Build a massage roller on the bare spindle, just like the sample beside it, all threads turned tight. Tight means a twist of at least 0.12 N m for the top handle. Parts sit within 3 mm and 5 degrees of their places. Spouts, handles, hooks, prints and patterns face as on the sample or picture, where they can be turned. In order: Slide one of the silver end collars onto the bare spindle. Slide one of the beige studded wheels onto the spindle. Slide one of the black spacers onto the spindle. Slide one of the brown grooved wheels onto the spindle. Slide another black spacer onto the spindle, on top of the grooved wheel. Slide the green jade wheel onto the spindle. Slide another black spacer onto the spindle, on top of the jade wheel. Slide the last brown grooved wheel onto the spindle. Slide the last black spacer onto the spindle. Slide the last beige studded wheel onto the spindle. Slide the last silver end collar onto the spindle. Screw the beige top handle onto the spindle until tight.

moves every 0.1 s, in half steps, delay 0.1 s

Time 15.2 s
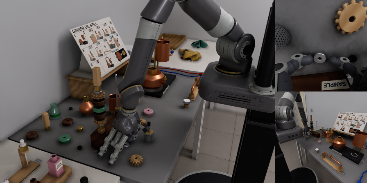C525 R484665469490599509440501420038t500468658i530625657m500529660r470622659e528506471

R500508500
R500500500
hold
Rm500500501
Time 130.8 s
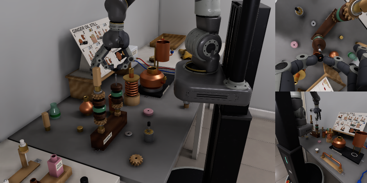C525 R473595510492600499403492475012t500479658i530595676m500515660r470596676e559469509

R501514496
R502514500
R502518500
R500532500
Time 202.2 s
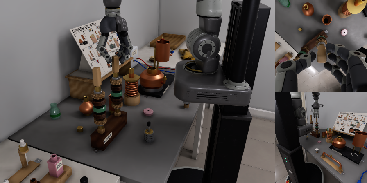C525 R474580508500600499590500543036t500472676i530522677m500532678r470522677e563469508

Ri500503501
hold
hold
R500500500500460500500t500497500i500503500m500502500r500503500
R502500500500418500500i500504500m500503500r500504500
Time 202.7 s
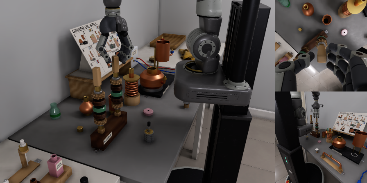C525 R474580508500600499590500543036t500469676i530528678m500529678r470528678e563469508

R502500500500404500500t500495500i500505500m500504500r500505500
R502500500500404500500
R502500498498404500500
R502500498498404500500t500499500
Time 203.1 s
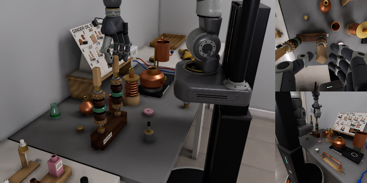C525 R474580508500600500542500591044t500465676i530533678m500533678r470533678e563469508

R502500500500404500500
R502500502500404500500
R502500502500404500500
R502500502498404500500
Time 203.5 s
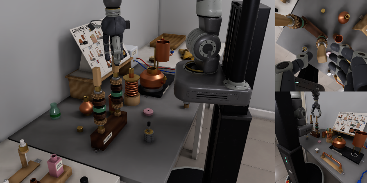C525 R474580508501600500478500598046t500464676i530533678m500533678r470534678e563469508

R500500500498404500500
R500500500500404500500
R500500502500404500500t500501500i500499500m500498500
R502500502500404500500t500506499i500496499m500496499r500497500
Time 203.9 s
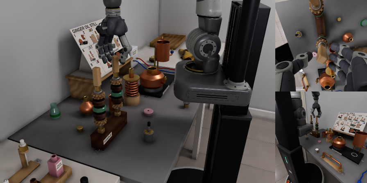C525 R475580508501600500413501549046t500464676i530533678m500533678r470534678e563469509

R500500502500404500500t500505500i500495500m500495500r500495500
R500500502498404500500
R500500502498416500500t500502500i500499500m500499500r500499500
R500500502500454500500t500500501i500499500m500499500r500500501
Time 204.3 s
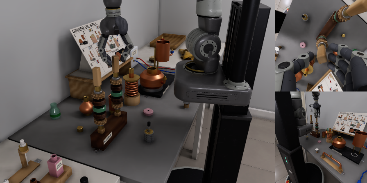C525 R475580508501600500403501476037t500469676i530529678m500529678r470530678e563469509

Rt500502500i500498500m500498500r500499500
Rt500501500i500499500m500499500
R500500500500500500500t500506500i500494500m500494500r500494500
Rt500512500i500488500m500489500r500488500
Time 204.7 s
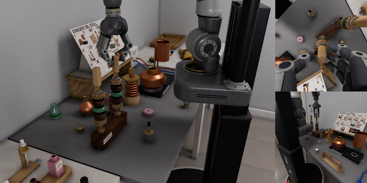C525 R475580508501600501410501457034t500470676i530528678m500527678r470529678e563469509

Rm500494500r500488500
Rt500504499i500498499m500498499r500498499
Rt500509495i500498498m500493497r500499498
R500500500t500516492i500495497m500487495r500495497
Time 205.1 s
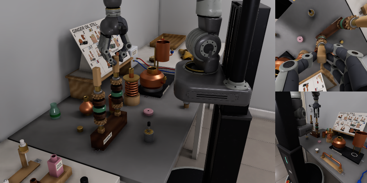C525 R475580508501600501410501457022t500478676i530518678m500523679r470518678e563469509

R500498500500514500500t500518492i500493497m500486495r500493497
R500498500500550500500t500518492i500494498m500485495r500494498
R500498498500584500500t500519492i500494498m500481494r500494498
R500498498500596500500m500480493
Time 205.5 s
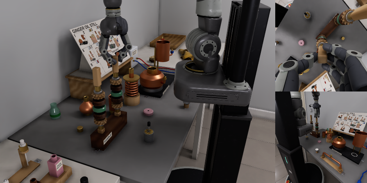C525 R475580508501600500402501482019t500482674i530512675m500524678r470513675e563469509

R500498498500598500500m500479493
R500498498500598498500t500517493i500498500r500498500
R500498498500596498500t500516493
R500498498500594500500
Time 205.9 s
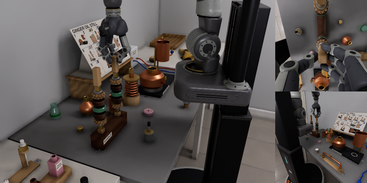C525 R475580508501600500416501554019t500482674i530508674m500525679r470509674e563469509

R500498498500594500500t500515494i500500501m500479494r500501501
R500498500500594500500t500514495i500501501
R498498500500592500500t500513495i500502501m500480494r500502501
R500500500500592498500t500512496m500482495
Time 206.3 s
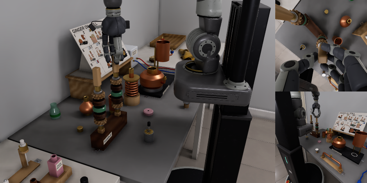C525 R474580508500600500473500596019t500482675i530508675m500524679r470509674e564469508

R500500500498592500500t500510496i500502501m500484496r500502501
R498500500500582500500t500509496i500502501m500484495r500502501
R500500500500568500500t500509497i500502501r500502501
R500500500500556500500t500508497m500484495r500502501
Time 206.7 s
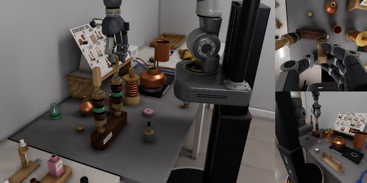C525 R474580507500600500537500593020t500481675i530510676m500524679r470511675e563469508

R500500502500548500500i500502500
R500500502500540500500t500508497
R500500500500530500500i500501500r500501500
R500500500498518500500
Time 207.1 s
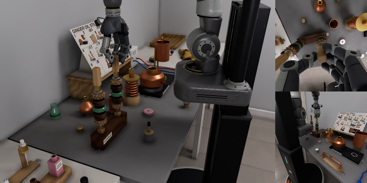C525 R474580508500600500566500575022t500480676i530512676m500524679r470513676e563469508

Rt500511496i500499500
R500500502500502500500
Rt500512496m500483495r500499500
Rt500510497m500486496
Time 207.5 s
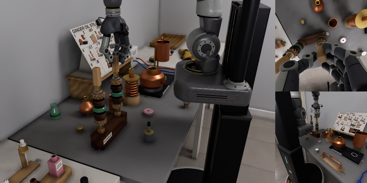C525 R474580508500600499569501572022t500479676i530511676m500524679r470513676e563469508

Rt500504499m500495499
Rt500499500i500501500m500501500r500501500
Rt500498500i500503500m500502500r500503500
Rt500497499i500504500m500503499r500505500
Rt500496499i500505500m500504499r500505500
Rt500489499i500515501m500509499r500514501
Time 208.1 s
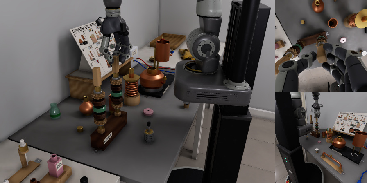C525 R474580508500600499570501572027t500476676i530513676m500527680r470515676e563469508

Rt500487500i500517502m500507500r500515502
Rt500491501i500514502m500503500r500513502
Rt500496500m500500499r500507501
Rt500497500i500505500m500501499r500505500
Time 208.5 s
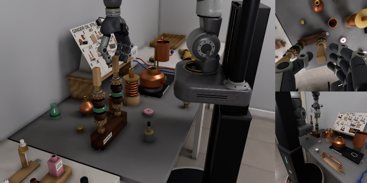C525 R474580508500600499570501571046t500465676i530531678m500534679r470531678e563469508

R500488498t500493500i500509500m500507499r500509500
R500474498t500493500
R502460500r500505500
R506448501
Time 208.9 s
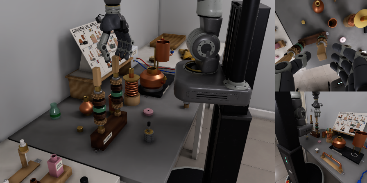C525 R474576508500600499570501571057t500459676i530539678m500540678r470539678e565469508

R530448501e545500507
R557458499502500498500
R569470499
R567480498
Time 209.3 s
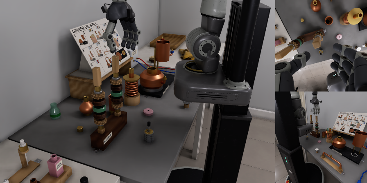C525 R483566508499600500570500571060t500458676i530540678m500541678r470540678e575469509

R543492499e546510491
R516498501e514504488
hold
hold
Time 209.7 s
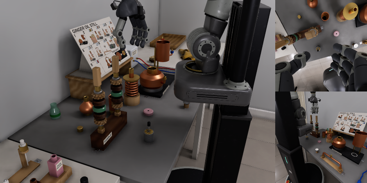C525 R490564508499600500570500571060t500458676i530540678m500541678r470540678e586471508

hold
hold
hold
R500500500
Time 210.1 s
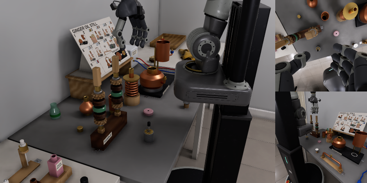C525 R490564508500600500570500571060t500458676i530540678m500541678r470540678e586471508

hold
hold
hold
hold
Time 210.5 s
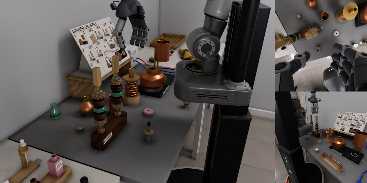C525 R490564508500600500570500571060t500458676i530540678m500541678r470540678e586471508

hold
hold
hold
hold
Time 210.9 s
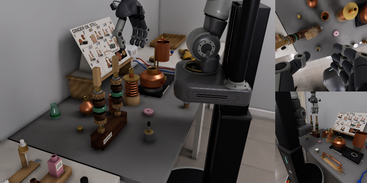C525 R490564508500600500570500571060t500458676i530540678m500541678r470540678e586471508

done
